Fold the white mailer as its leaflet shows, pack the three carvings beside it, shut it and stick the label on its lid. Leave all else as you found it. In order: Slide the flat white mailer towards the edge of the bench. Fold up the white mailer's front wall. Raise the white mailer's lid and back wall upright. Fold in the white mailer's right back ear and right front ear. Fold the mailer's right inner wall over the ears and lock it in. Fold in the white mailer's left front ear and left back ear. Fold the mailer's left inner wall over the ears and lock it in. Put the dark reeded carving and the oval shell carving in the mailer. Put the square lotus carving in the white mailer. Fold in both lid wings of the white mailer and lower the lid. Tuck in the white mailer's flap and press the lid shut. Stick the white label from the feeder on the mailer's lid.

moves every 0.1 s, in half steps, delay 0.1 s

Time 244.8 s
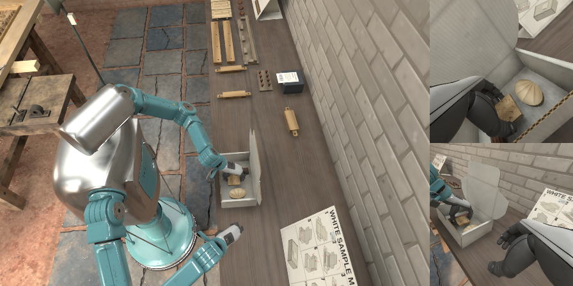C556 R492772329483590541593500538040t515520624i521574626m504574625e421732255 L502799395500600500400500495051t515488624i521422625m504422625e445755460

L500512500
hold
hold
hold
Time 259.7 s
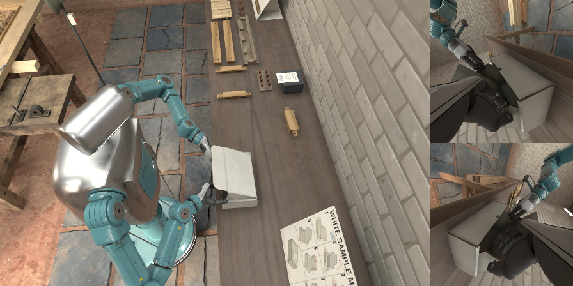C556 R490777367589546504495500600035t515516624i519569625m505563625e424759274 L494781417589545509490500599000t517471624i522458623m505457623e417750501

R491496455500488500500t500483500i501519500m499521501 Lt506483495i497509496
R504500439500490500500t500482499i501519500m500523500
R512502426t500482495i500515500m500523499
R520498427503502508500t500487495i500510499m500517499
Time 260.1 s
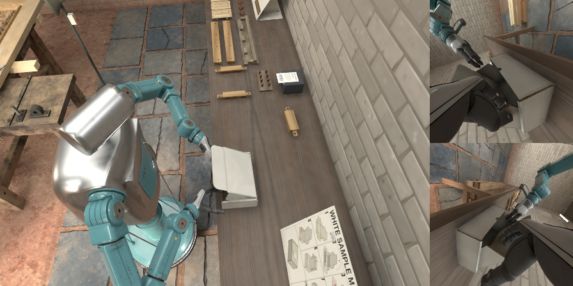C556 R487775358588545511487500599081t515495624i521593626m504589626e421748263 L494781417589545509490500599000t517470624i521458623m505457623e417750501

R526490443508510519500t500494497i500508498
R535482459511516526500t500499500i500505499m500504500
R535478466513520530500t500503502
R533478470513520530500t500504502
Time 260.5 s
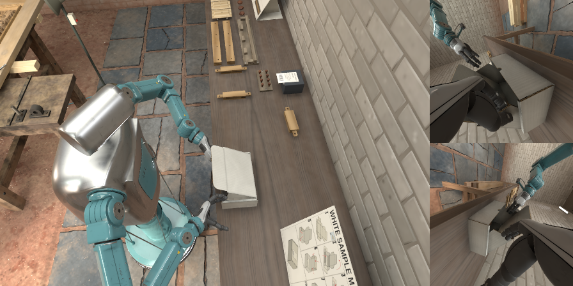C556 R492774346583555509493494600096t515483620i521605624m504606625e420735256 L494781417589545509490500599000t517470624i521457623m506457623e417750501

R532476473513520530500t500504502
R525476483515520531500
R515474497516520530500
R507470510517522527500
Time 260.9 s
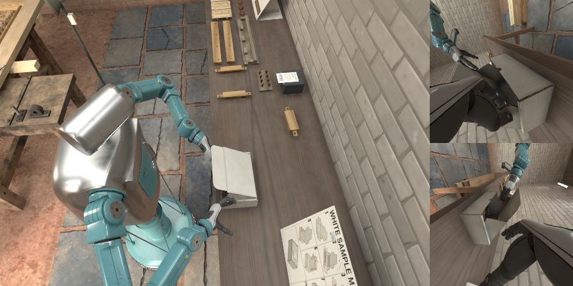C556 R498770340570571504511484598096t515487623i521606624m504606625e423729255 L494781417589545509490500599000t517470624i521457623m506457623e417750500

R503468515518524526500
R502470516518522526500
R503470515518522526500
R503470515516522526500
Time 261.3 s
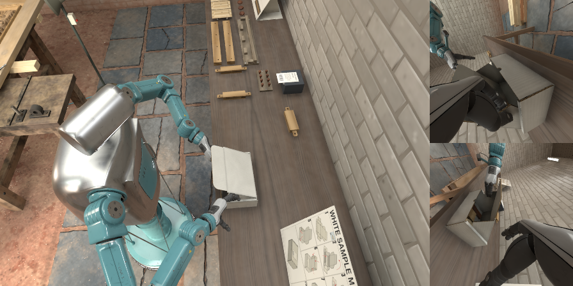C556 R498764343555583504530475592096t515488623i521606624m504606625e427730257 L494781417589545509490500599000t517470624i521457623m506457623e417750500

R503470515516522526500
R503470515518522526500
R503470515518524526500
R503472515517524527500
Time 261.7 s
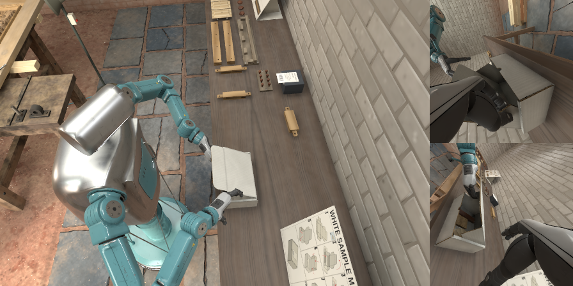C556 R498758346539592508550472582096t515488623i521606624m504606625e432733260 L494781417589545509490500599000t517470624i521457623m506457623e417750500

R503472515517522527500
R502472513518522526500
R502472513518522526500
R503474518517524525500
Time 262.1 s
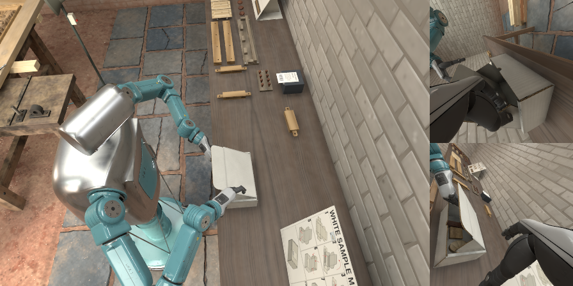C556 R498752349522596515568474568096t515488623i521606624m504606625e438734264 L494781417589545509490500599000t517470624i521457623m506457623e417750500

R504478527516526523500e534504527
R508486546514530517500
R512496570512534511500
R514502586510536508500
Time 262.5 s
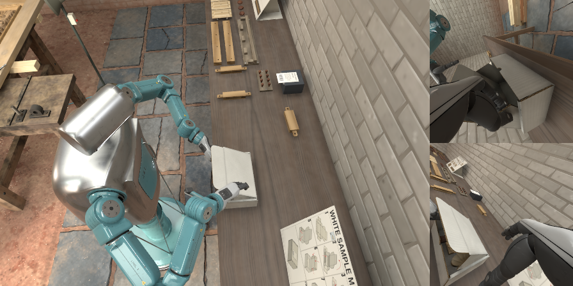C556 R498747355510597523584479551096t515488623i521606624m504606625e446736271 L494781417589545509490500599000t517470624i521457623m506457623e417750500

R514502590509538506500
R512502590508538504500
R512504590508538504500 Lt507483494m499503499
R507508583508530504500
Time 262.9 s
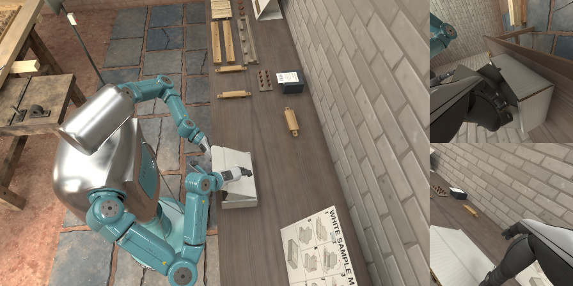C556 R501748374512596527595481525096t515488623i521606624m504606625e459742292 L494781417589545509490500599000t517470624i521457623m506457623e417750500

R498510574507520503500
R490516563503512500500 Lt507484495m500502499
R485518555e507504549
R483520539500500500500e503506529
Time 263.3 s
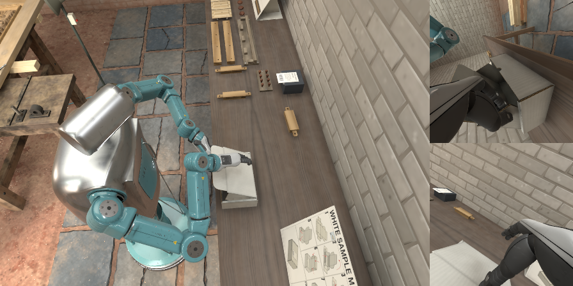C556 R501750390515595529598482508096t515488623i521606624m504606625e465745311 L494781417589545509490500599000t517470624i521457623m504457623e417750500

R484522519e496510512
R489518505
hold
hold
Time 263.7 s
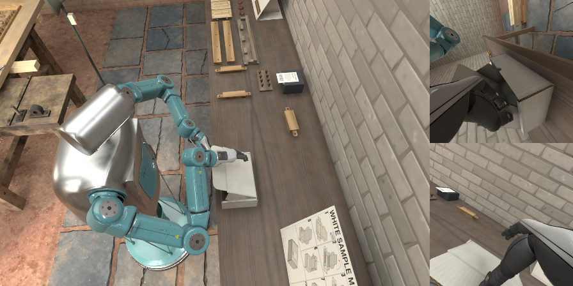C556 R498754395515595529598482508096t515488623i521606624m504606625e464747315 L494781417589545509490500599000t518470624i521457623m504456623e417750500

R500502500 Lt505485495
L498500501t503493498i499505498m500501500
L498500504t500501500i500499500m500499500
L499500506
L496498505t501501500i500498501m500498500
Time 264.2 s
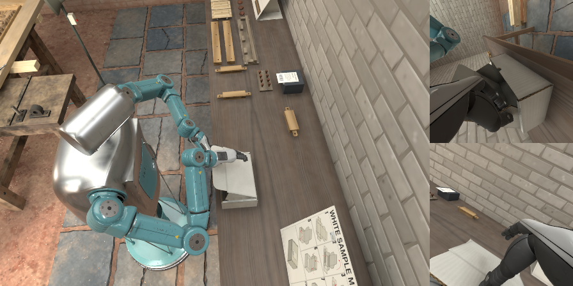C556 R498754395515595529598482508096t515488623i521606624m504606625e464747314 L494781418589545509490500599001t517472624i521456623m504455624e416750501

L489494505t501502500i500498501m500498500
L481490504t500503500i500497501m500497500
L473484504t499505500i501487501m500489499
L466482504500502500500t498502500i500489500m500487499
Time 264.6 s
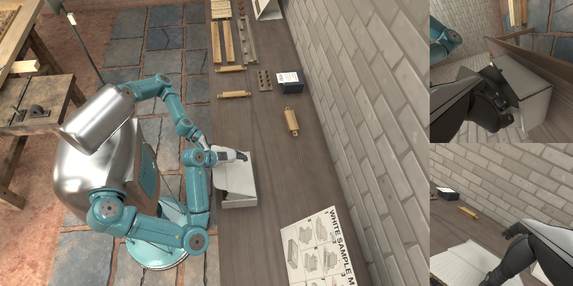C556 R498754395515595529598482508096t515488623i521606624m504606625e464747314 L491780419589546509490500599006t518474624i521453624m504452624e415749502

L463482506500506500500t498499500i500484501m500487501
L466484511500510500500t498496500i500491500
L475490527500512500500t499495501m500497502
Rt501500500 L485496545500512500500t500495501
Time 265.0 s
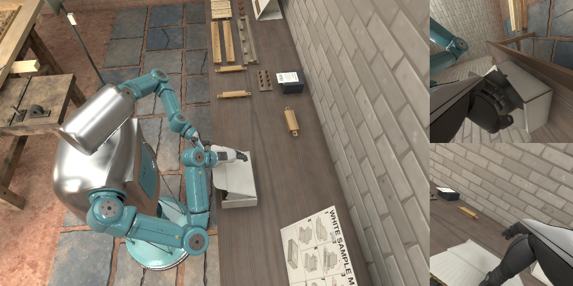C556 R498754395515595529598482508096t515488623i521606624m504606625e464747314 L483776421589545505495500600020t515473624i521438625m504438624e411745506

L494502565500508500500
L502504577500504503500t500498500
L508502567498496511500
L514496551497490520500
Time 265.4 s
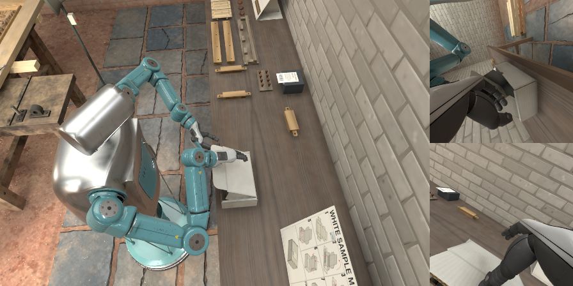C556 R498754395515595529598482508096t516488623i521606624m504606625e464747314 L483776434588547500500500600017t516469625i521437625m504438625e402734514

L516496537497486527500
L519494531497482531500
Rt499500500 L522494524497482534500
L523494518495482535500
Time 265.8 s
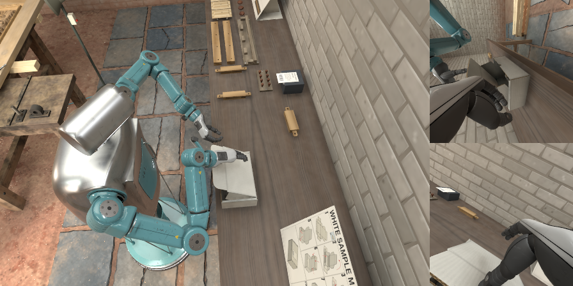C556 R498754395515595529598482508096t516488623i521606624m504606625e464747314 L486776442577563508488501599017t515469625i521437625m504438625e403725516

L526496509490482534500
Rt499499499 L532496500485482530500
L535496495482482530500e544496486
L537496494481482528500e544494486
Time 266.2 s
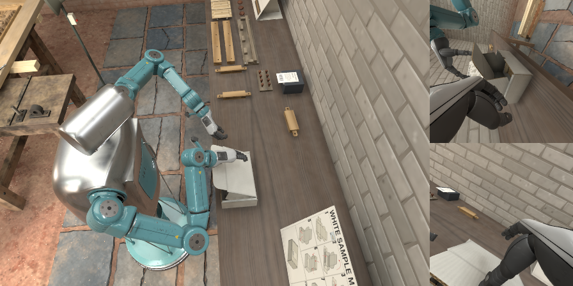C556 R498754395515595529598482508096t515488623i521606624m504606625e464747314 L491775444559580511475505597017t515469625i521437625m504438625e411723515

Rt500499500 L537498494481482528500
L536498492481482528500
L537498494481482528500
L537498494481482528500
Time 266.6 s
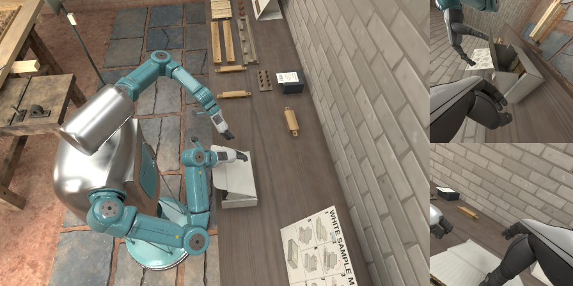C556 R498754395515595529598482508096t515487623i521606624m504606625e464747315 L498775442539592505461512591017t515469625i521437625m504438625e419722512

Rt500501500 L537498494482482530500
L537498494482482530500
L537498496481482528500
L537500496482482527500
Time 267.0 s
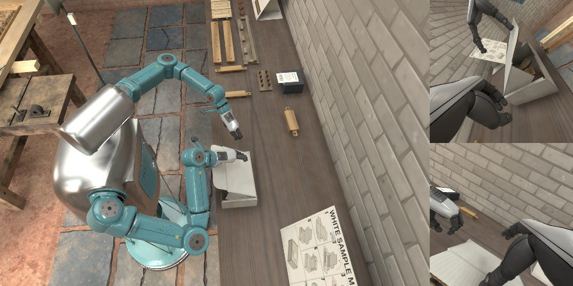C556 R498754395515595529598482508096t515488623i521606624m504606625e464747315 L505775440518598496447513583017t515469625i521437625m504438625e428723507

L537500496482484527500
R500500500 L538500495482484527500
L537500494482482527500
L538502488481482525500
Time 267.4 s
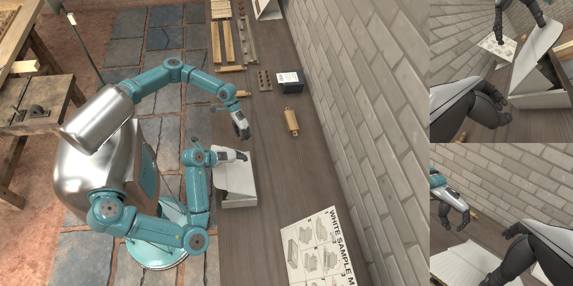C556 R498754395515595529598482508096t515488623i521606624m504606625e464747315 L512775439499599484434511574017t515469625i521437625m504438625e435725501

L545506466487488519500
R499502498t501500499 L551510440492494510500e555504439
R493514497501500502500 L556510419
R486526498501502504500t501501500 L557514411502498499500
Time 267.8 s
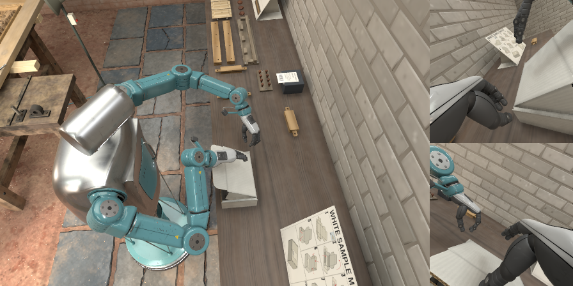C556 R498754395515595529598482508096t516489623i521606624m504606625e464747314 L522777430488596475428509568017t515469625i521437625m504438625e445727491

R480534497499502506500t500502501 L553516409
R479538498499500506500t500503501 L545514415
R482542498499500506500t500504501 L528516429
R484542499501500504500t500502500 L510518441
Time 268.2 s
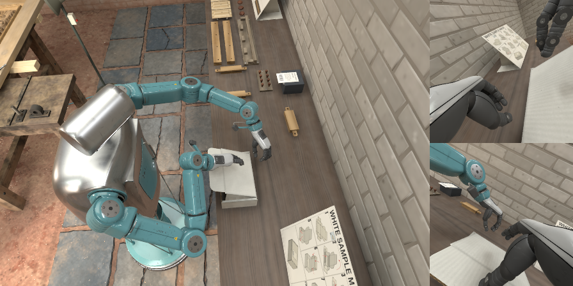C556 R494761395511595528599487507096t516491623i521606624m504606625e462751313 L532780411488596475427509568017t515469625i521437625m504438625e456728472

R487542499501500504500 L499522447500500500500
R487542499499500506500 L498522448
R490540500499500506500t499500500e487512492 L497520451e507502471
R493536500e489508491 L497518461
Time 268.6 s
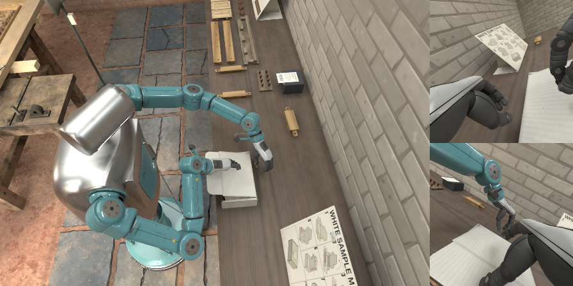C556 R491770394507596528599491507096t516493623i521606624m504606625e458755312 L532784400488596475427509568017t515469625i521437625m504438625e459730463

R496522501501500502500 L498508477
hold
hold
hold
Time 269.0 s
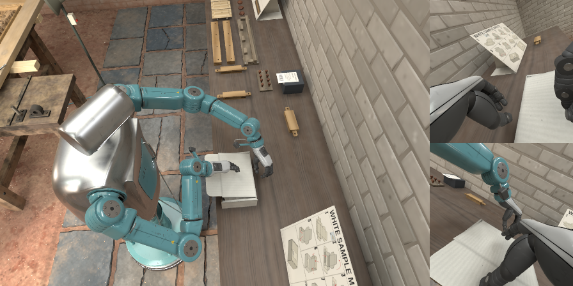C556 R490774395506596528599492507096t516493623i521606624m504606625e457757311 L532786395488596475427509568017t515469625i521437625m504438625e459730459

hold
L500500500
R500502500
R498516501499500506500 L498504501
R495538503498500511500 L494506502
R493550505498500511500 L492508503500498500500
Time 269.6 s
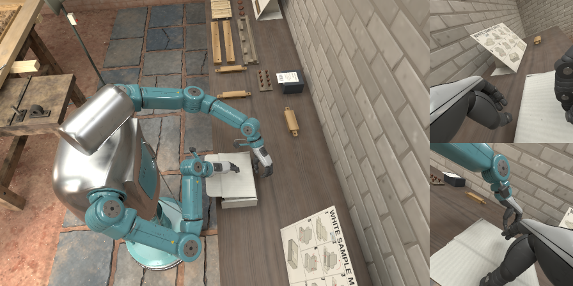C556 R490776395503596528600495507096t515493623i521606624m504606625e456757311 L531786396489596475427509568017t515469625i521437625m504438625e459730459

R494548502500500507500 L490508502
R494538499502500496500t501499500 L491508501
R496528498501500484500 L492508503
R494526499500500476500t500496500 L494506502
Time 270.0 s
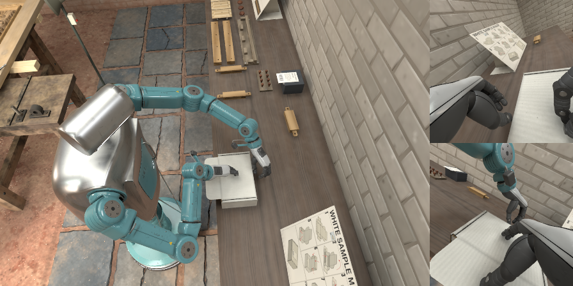C556 R488784395503596529600495507096t515493623i521606624m505606625e453760310 L529788396489596475427509567017t515469625i521437625m504438625e458731462

R493528500502500472500 L498504501
R492530499501500470500t499496499m499500500e476518483
R490532497503500469500t499497498m499500500e476518483
R492532499503500469500e472520485
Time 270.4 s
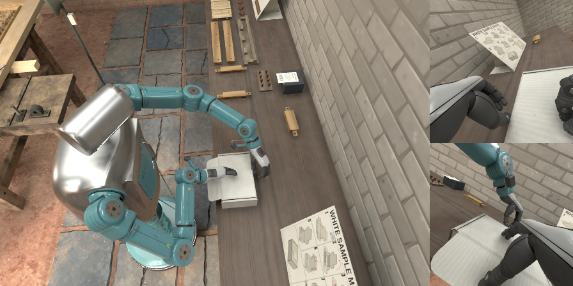C556 R488788395523593530596474507096t517490623i521606624m505607625e449763307 L529788396489596475427509567016t515468624i521437625m504438625e458732463

R492530499501500467500t498497499m498499501e470520489
R490528497501500467500t498504502i500496502m499496501
R489526498501500467500t498512504i500492503m500493501
R494518499501500470500t498519504i500488503m500490501
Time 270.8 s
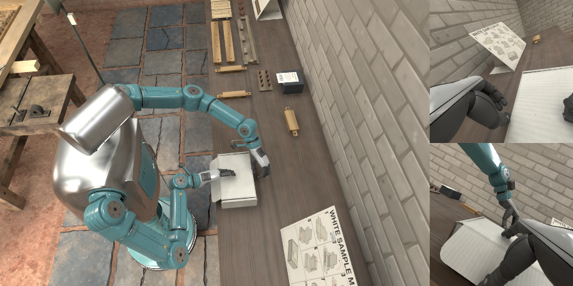C556 R487791395544584532588452507096t517487623i521604625m504611624e443767305 L529788396489596475427509568016t515469624i521437625m504438625e458732463

R504510499502500474500t498516503i500492502m500489502
R514498500502502482500t498508502i500496501m500493502
R520484501500502490500t498502501i500502500m500499501
R524474500499502498500t498506502i500500499m500497500e521486502
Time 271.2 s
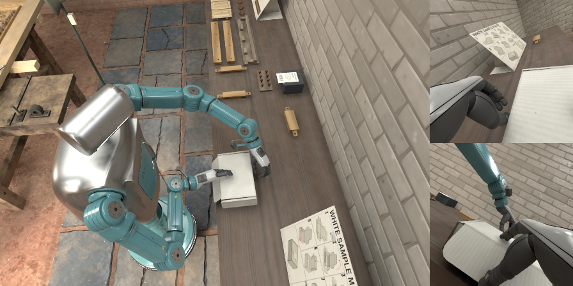C556 R487790395555577533580440506093t517490624i521596627m504602626e440769304 L529788396489596475427509567015t514467624i521437625m504438625e458732463

R527468500499500506500t498501500i500508498m500501499
R530466501499500513500t498500500i500509497m500504499 Lt502503501
R533466501498502518500i500508498 Lt503503501
R536468502498502521500t498503501 Lt503504501
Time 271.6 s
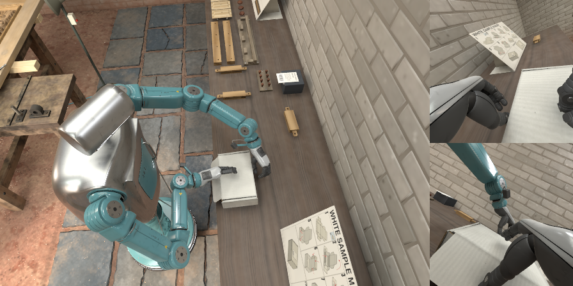C556 R491785395549581532584446507096t516484622i521603625m504605625e444766305 L529788397489596475427509568015t513467624i521437625m504438625e458732462

R537468501498500521500t498506502
R537472501498500518500t498507502 Lt504504501
R538476502499500516500t498508503
R534482503500500510500t498508502
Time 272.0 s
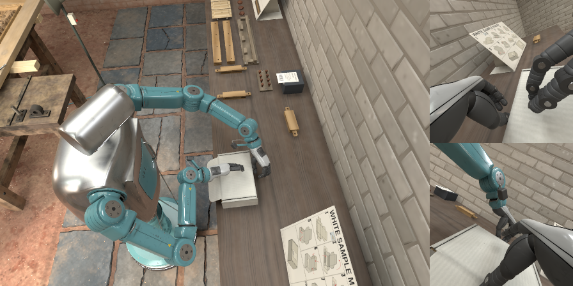C556 R498780396536588530591460507096t515485622i521606624m504606625e450762307 L529788397489596475427509568016t514468625i521437625m504438625e458732462

R531486503t499507502 Lt503503500
R520492501
Re507492500
Rt500509503
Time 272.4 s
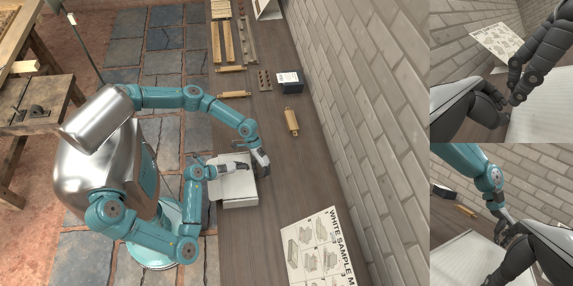C556 R502778396532590530593464507096t514484621i521606624m504606625e454759308 L529788397489596475427509568015t515468624i521437625m504438625e458732462

Rt500510503
Rt501509503i500499500
R492494499501500494500t501505502i500494501m500494500 Lt503504501
R474490494501498492500t501504501i500489501m500489500
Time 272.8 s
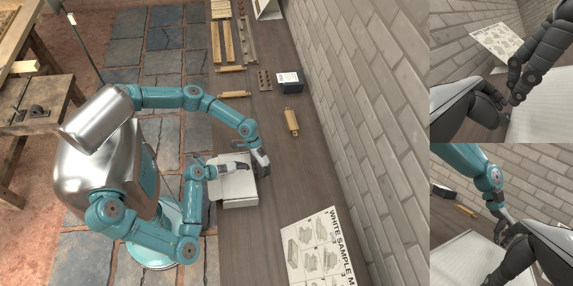C556 R502777396533590530593464507096t515484622i521605624m504606625e454758308 L529788397489596475427509568015t515468624i521437625m504438625e458732462

R454480493502498489500t500502501i500490501m500487500 Lt503504501
R444470493502498489500i500489500m500487500
R442462494500498493500i500489500m500488500e498504501 Lt499499500
R448458495t500511502i500499500m500501500e506498508
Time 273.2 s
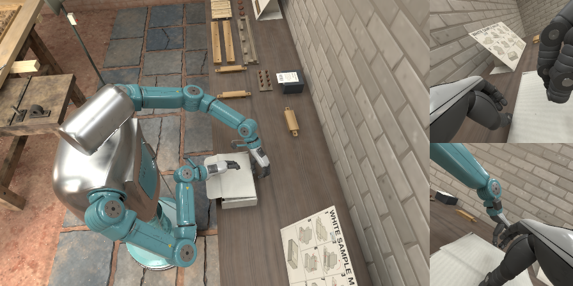C556 R493772395539587532590457508089t515487623i521591625m504591625e452761306 L529788396489596475427509568019t517471625i521437625m504438625e458732463

R459456497t500518504i500499501m500503501e509496516 Lt498498500
R472454498500500503500t501526502i500493500m500498500e511492519
R487456499499500506500t500501500i500497500m500495500e517488520
R503460500499500508500t500499498i500499499
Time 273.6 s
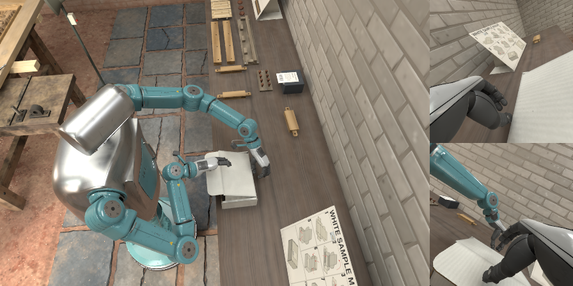C556 R485763394538587532590458509064t516507626i521584626m504589625e453760308 L529788396489596475427509568017t516470625i521437625m504438625e458732463

R516476501500500510500t500500499i500501500m500497500
R521492502500500510500t500500499i500497500m500499500
R518500502500502507500t500499500i500499500
Rt500502500m500499500
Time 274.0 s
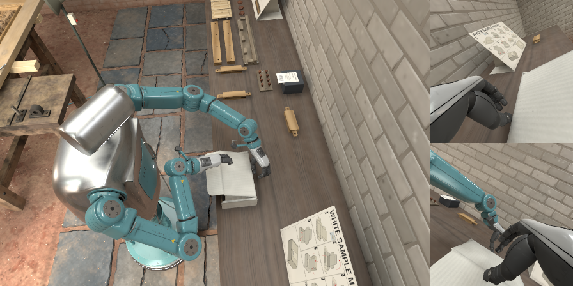C556 R488759394532590531593464509065t515505625i521584626m505585625e456757311 L529788396489596475427509568017t515469625i521437625m504438625e458732463

R503502500t500504500
Rt500504500
Rt500503500
Rt500505500i500495500m500497500
R497502500498498501500t500506500
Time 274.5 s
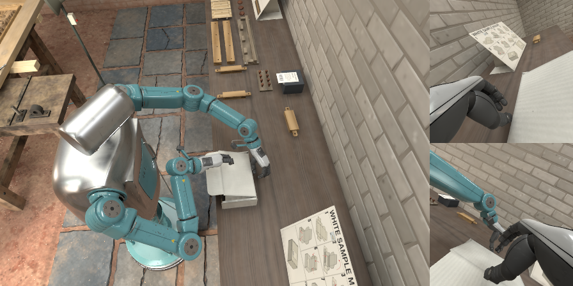C556 R488759394532590531593464508062t515507625i521584625m505585625e456757312 L529788396489596475427509568017t515469625i521437625m504438625e458732463

R492504499498498504500t500497501i500504502m500505501 L498500501500498500500
R486506498497500507500t500483500i500518501m500517501 L497500502500496500500
R483510500497500510500t500477498i500522499m500523500 L497500502
R483512500499500508500i500517497 L497500502500498500500
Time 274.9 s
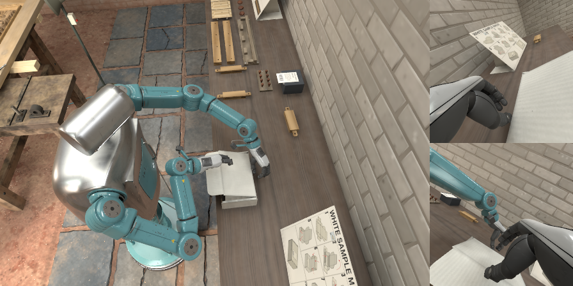C556 R487760394529591530594467509069t515505626i521589627m505589627e456757312 L529788396489596475426509566017t515469625i521437625m504438625e458732464

R484516499500500507500
R487518499
R489520498501498504500 L499500498
R490520500499498506500
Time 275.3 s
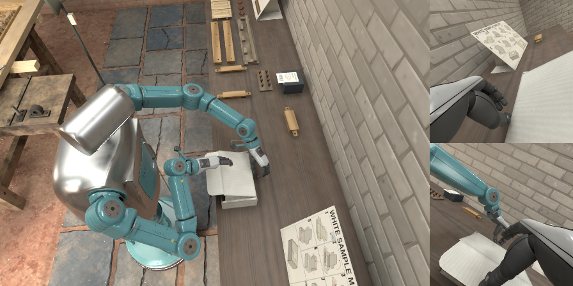C556 R483763394524592530595472509096t515489623i521606624m504606626e455759312 L528788397489596475425509566017t515469625i521437625m504438625e458731464

R492522499
R494522499500502503500e495504493
R499522498500502503500 Lt500499500
R502522499500500503500
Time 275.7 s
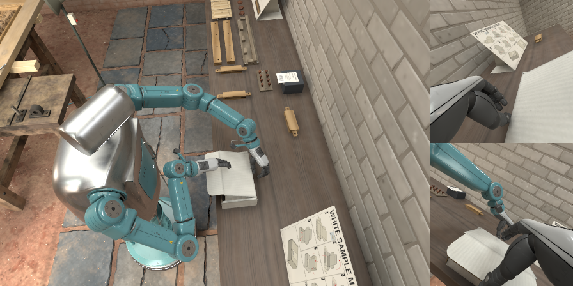C556 R481768394522593529596475510096t515488623i521606624m504606626e453761311 L528788397489596475425509566016t515469625i521437625m504438625e458732464

R500524500
R501524502500500503500
R504520502500500503500
R506514501500500503500 Lt500501500
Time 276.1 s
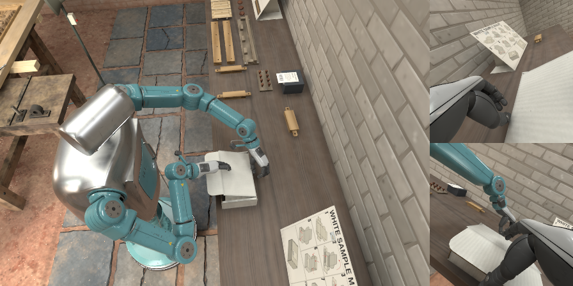C556 R482772394520594529597476510096t515488623i521606624m504606626e451762309 L528788397489596475425509566016t515468625i521437625m504438625e458732464

R507508500
R507502500
R506500501
R503498500
